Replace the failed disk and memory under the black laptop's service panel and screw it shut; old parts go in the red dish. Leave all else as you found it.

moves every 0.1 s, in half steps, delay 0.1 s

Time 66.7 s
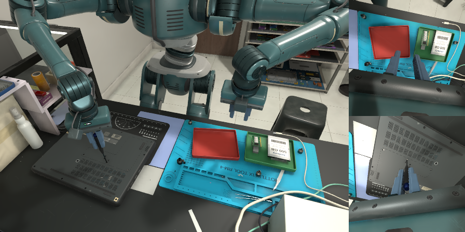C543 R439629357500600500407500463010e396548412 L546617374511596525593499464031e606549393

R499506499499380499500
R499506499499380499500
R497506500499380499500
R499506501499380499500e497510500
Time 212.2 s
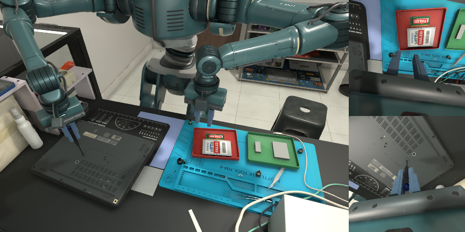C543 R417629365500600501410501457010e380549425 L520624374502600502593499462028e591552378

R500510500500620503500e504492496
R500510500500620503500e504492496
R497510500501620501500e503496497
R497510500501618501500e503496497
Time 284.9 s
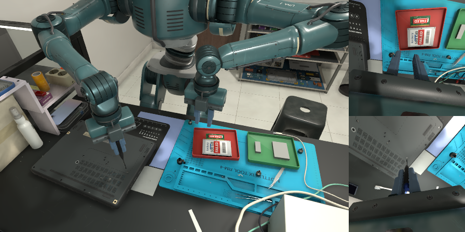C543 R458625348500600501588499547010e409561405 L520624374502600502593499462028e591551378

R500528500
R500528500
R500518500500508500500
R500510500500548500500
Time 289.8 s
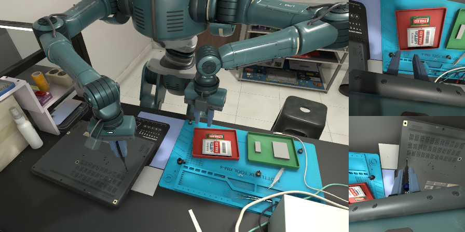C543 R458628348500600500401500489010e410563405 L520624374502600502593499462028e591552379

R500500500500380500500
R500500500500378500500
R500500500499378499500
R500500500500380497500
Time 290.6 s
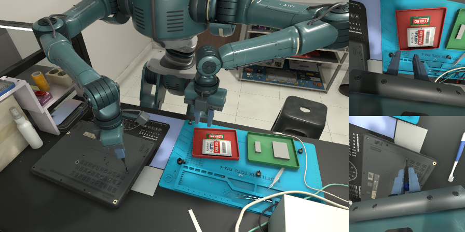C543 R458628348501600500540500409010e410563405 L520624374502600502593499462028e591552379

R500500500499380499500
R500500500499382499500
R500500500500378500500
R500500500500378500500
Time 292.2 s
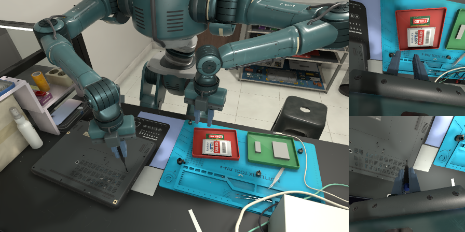C543 R458629348501600500600499504010e410564405 L520624375502600502593499462028e591552379

R500506500501622501500e501496499
R500506500500622500500
R500506500500622500500
R500506500501620501500
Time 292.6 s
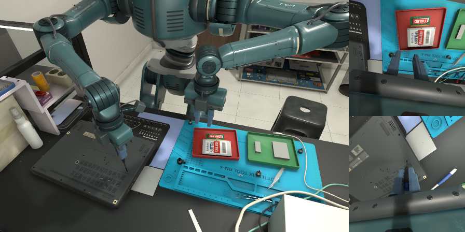C543 R458629348501600501558500418010e410563405 L520624374502600502593499462028e591552378

R500506500501622501500
R500506500501622501500
R500506500501622501500
R500506500501624501500
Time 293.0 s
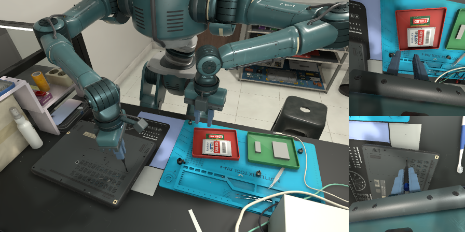C543 R458629348501600501485501401010e410563405 L520624374502600502593499462028e591552378

R500506500501622501500
R500506500499622501500
R500506500500622503500
R500506500501622501500
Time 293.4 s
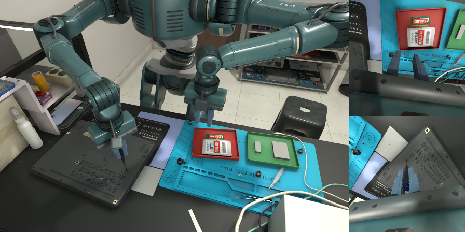C543 R458629348500600501409500459010e410563405 L520624375502600502593498462028e591552378

R500506500500622500500
R500506500500622500500
R500506500501622501500
R500506500501622501500
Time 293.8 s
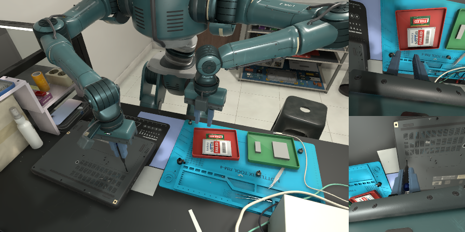C543 R458629348501600501406500535010e410563405 L520624375502600502593498462028e591552378

R500506500501622501500
R500506500501622501500
R500506500501622501500
R500506500501622501500
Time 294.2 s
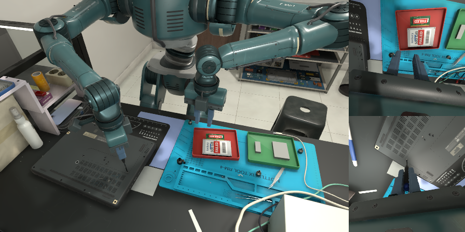C543 R458629348500600501479499598010e410564405 L520624374502600502593499462028e591552378

R500506500501622501500
R500504500501616501500
R500498500500574500500
R500492500500520500500
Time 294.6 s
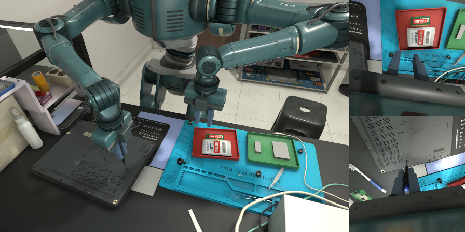C543 R458629348500600501548499588010e410564405 L520624374502600502593499462028e591552378

R500490500500456500500
R500494500499408499500
R500500500499386499500
R500500500499380499500
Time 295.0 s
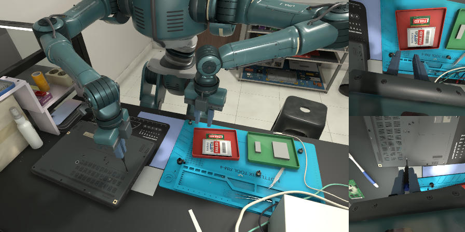C543 R458628348501600501498500600010e410563405 L520624374502600502593499462028e591552379

R500500500499380499500
R500500500499380499500
R500500500499380499500
R500500500499380499500
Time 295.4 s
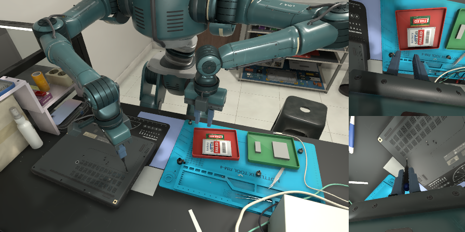C543 R458628348501600501422500562010e410563405 L520624374502600502593499462028e591552378

R500500500499380499500
R500500500499378499500
R500500500499380499500
R500500500499380499500
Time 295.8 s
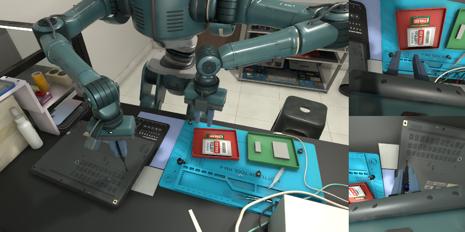C543 R458628348501600501402501479010e410563405 L520624374502600502593499462028e591552378

R500500500499380499500
R500500500499378499500
R500500500499380499500
R500500500499380499500
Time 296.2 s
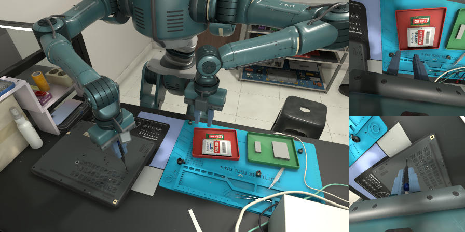C543 R458628348501600501455501411010e410563405 L520624374502600502593499462028e591552378

R499500499499380499500
R499500499499380499500
R500500500499380499500
R500500500499380499500
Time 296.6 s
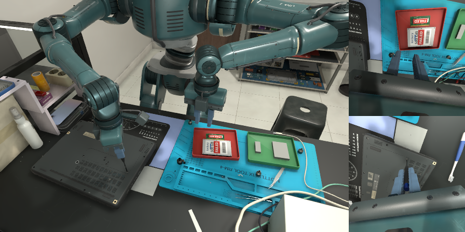C543 R458628348501600500541500409010e410563405 L520624374502600502593499462028e591552378

R500502500499380499500
R500502500499378499500
R500500500499380499500
R500500500499380499500
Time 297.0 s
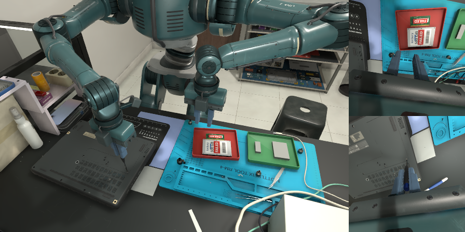C543 R458628348501600501596499473010e409564405 L520624374502600502593499462028e591552378

R500500500499380499500
R500500500500388500500
R500500500500428500500
hold
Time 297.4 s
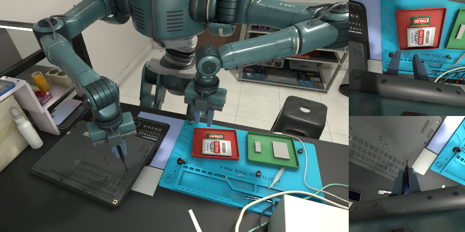C543 R458628348501600501590499543010e410564405 L520624374502600502593499462028e591552378

R500500500500496500500
hold
R500500500
R500506500
R500514500499508501500
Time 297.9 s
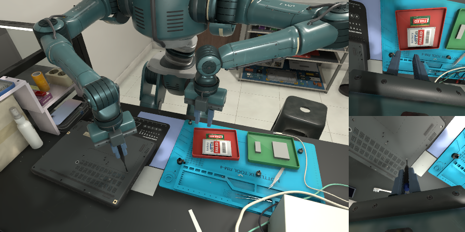C543 R458629348501600501588499547010e410564405 L520624374502600502593499462028e591552378

R500512500499548501500
R500506500500594500500
R499506501500616500500
R500506500501622501500
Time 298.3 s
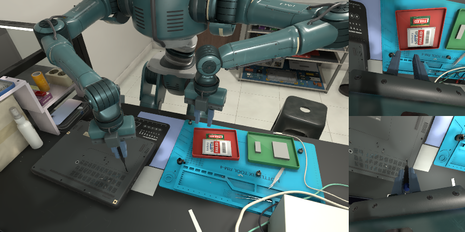C543 R458629348500600500600500493010e410564405 L520624374502600502593499462028e591552378

R500506500501622501500
R500506500501622501500e501496499
R500506500500622500500
R500506500500622500500
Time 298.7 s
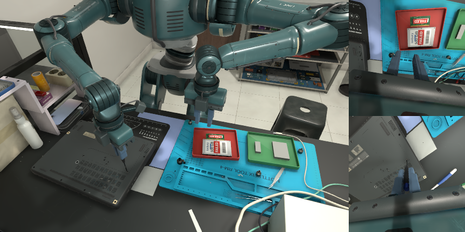C543 R458629348500600501567500425010e410564405 L520624374502600502593498462028e591552378

R500506500501622501500
R500506500501620501500
R500506500500622500500
R500506500500624500500
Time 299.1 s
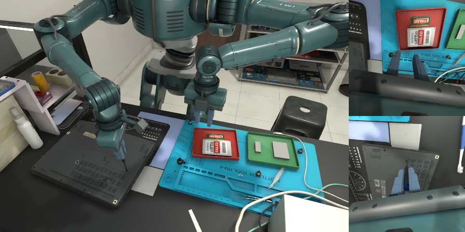C543 R458629348500600501485501401010e410564405 L520624374502600502593499462028e591552379

R500506500501624501500
R500506500501622501500
R500506500501622501500
R500506500501622501500
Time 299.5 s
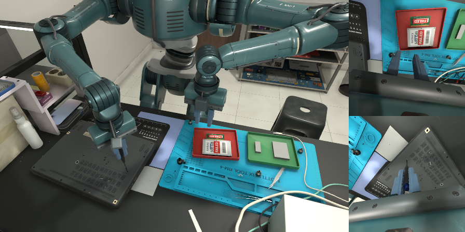C543 R458629348501600501414501450010e410564405 L520624374502600502593499462028e591552379

R500506500501622501500
R500506500501622501500
R500506500501624501500
R500506500501622501500
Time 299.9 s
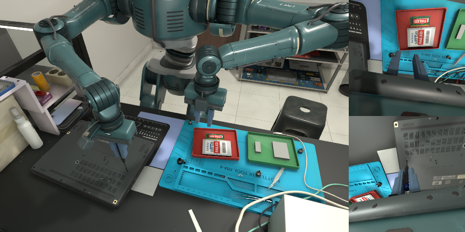C543 R458629348501600501406500535010e410564405 L520624374502600502593499462028e591552379

R500506500501622501500
R500506500501622501500
R500506500501622501500
R500506500501622501500
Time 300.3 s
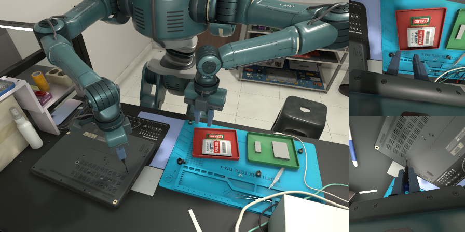C543 R458629348501600501479500598010e410564405 L520624374502600502593499462028e591552379

R500506500501622501500
R500504500501614501500
R500498500501574501500
R500492500500522500500
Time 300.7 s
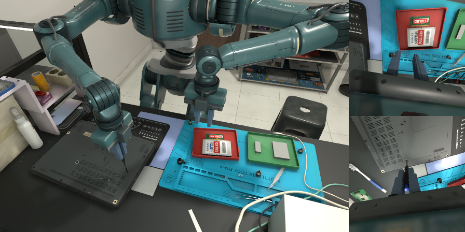C543 R458629348500600501551499586010e410564405 L520624374502600502593499462028e591552379

R500490500499456499500
R500494500499406499500
R500498500499386499500
R500500500499382499500
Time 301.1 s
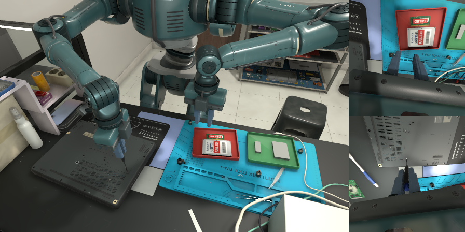C543 R458628348501600500499500600010e409564405 L520624374502600502593499462028e591552379

R500500500499378499500
R500500500499380499500
R500500500499380499500
R500500500499380499500
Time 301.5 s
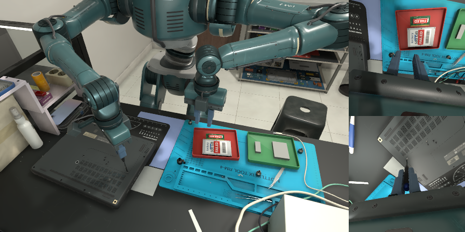C543 R458628348501600501422500563010e409564405 L520624374502600502593499462028e591552379

R500500500499378499500
R500500500497378500500
R500502500497380500500
R500500500499380499500
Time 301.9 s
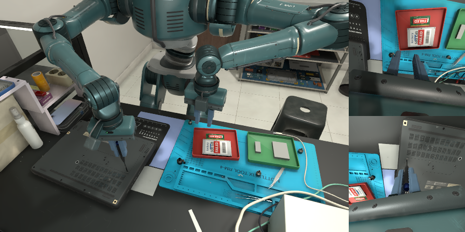C543 R458628348501600500402501479010e409564405 L520624374502600502593499462028e591552379

R500500500499380499500
R500500500499378499500
R499500501499380499500
R500500500500378500500
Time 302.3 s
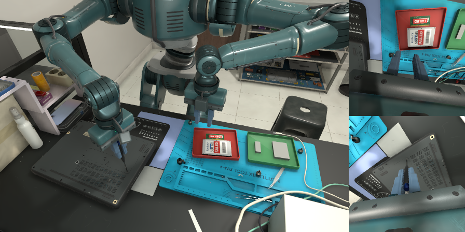C543 R458628348501600500454501411010e409564405 L520624374502600502593499462028e591552379

R500500500499378499500
R500500500499380499500
R500500500499382499500
R500500500499378499500
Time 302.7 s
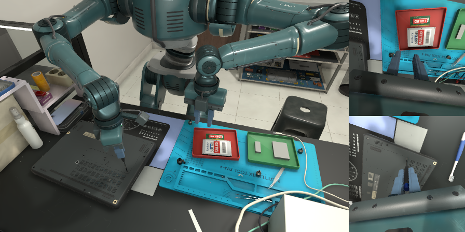C543 R458628348501600500529500404010e409564405 L520624374502600502593499462028e591552379

R500500500499378499500
R500500500499380499500
R500500500500380500500
R499500499500378500500
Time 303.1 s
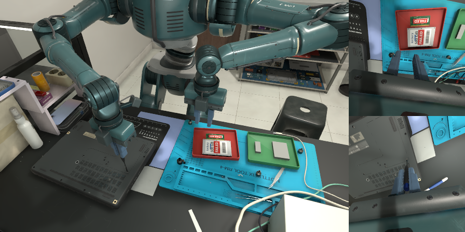C543 R458628348501600501596500473010e409564405 L520624374502600502593499462028e591552379

R500500500499380499500
R500500500499388499500
R500500500499430499500
R500500500500474500500
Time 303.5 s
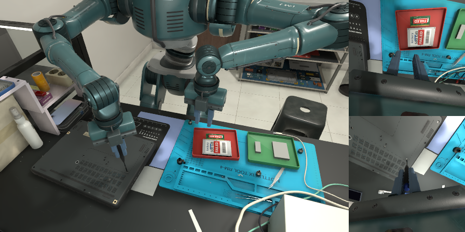C543 R458628348501600501589499545010e409564405 L520624374502600502593499462028e591552379

hold
hold
R500508500
R500514500500508500500
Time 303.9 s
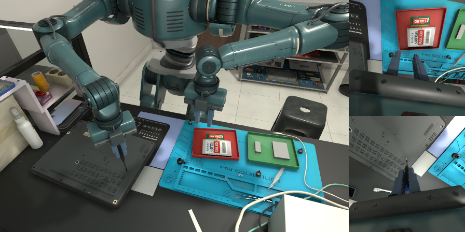C543 R458628348501600501588499547010e410564405 L520624374502600502593499462028e591552379

R500512500501548501500
R500508500501594501500
R500508500501616501500
R500506500501622501500
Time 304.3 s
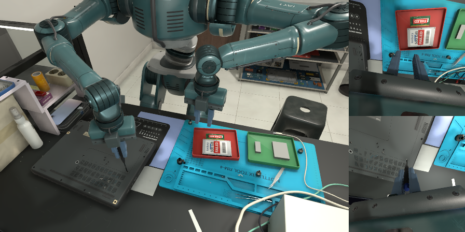C543 R458629348500600501600500493010e410564405 L520624374502600502593499462028e591552379

R500506500501622501500
R500506500500622503500
R500506500500622503500
R499506501499622501500
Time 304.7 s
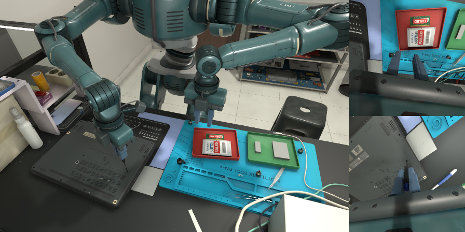C543 R458629348500600501558501418010e410565405 L520624374502600502593499462028e591552379

R499506501500622500500
R500506500501622501500
R500506500501622501500
R500506500501624501500e501494499
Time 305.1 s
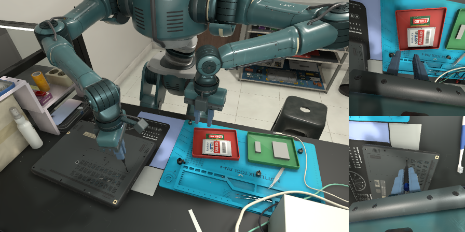C543 R458629348500600501473501404010e410565405 L520624374502600502593499462028e591552379

R499506501501622501500
R500506500501622501500
R500506500501622501500
R500506500501624501500
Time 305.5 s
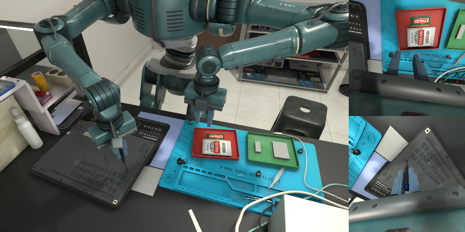C543 R458629348501600501408501460010e410564405 L520624374502600502593499462028e591552378

R501506501501622501500
R501506501501622501500
R501506501501622501500
R500506500501622501500
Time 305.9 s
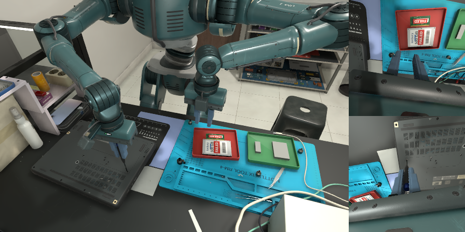C543 R458630348500600501406500535010e410564405 L520624374502600502593499462028e591552378

R500506500501622501500
R500506500501622501500
R501506501501622501500
R501506501500622500500
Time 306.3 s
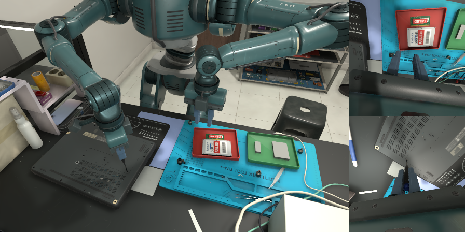C543 R458630348500600501468499595010e410564405 L520624374502600502593499462028e591552378

R500506500500622500500
R500504500500614500500
R500498500501574501500
R500492500500520500500
